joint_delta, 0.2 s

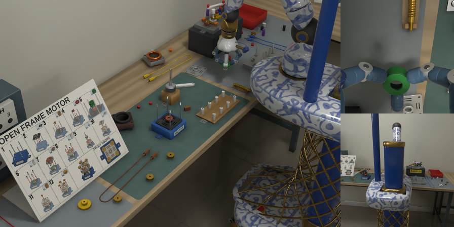R joints -10 29 -8 134 14 17 -70, 385 15 68, 0 0 -100, 50 86 0, 29, tips 0 -23 131, 19 11 131, -19 11 131. Torso joints 581. Base. Camera -584 1630 1257, 49 -62 -61, -78 -62 0

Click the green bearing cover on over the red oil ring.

R393440448495491572568485t500508495i489494493m512494493 B500500500
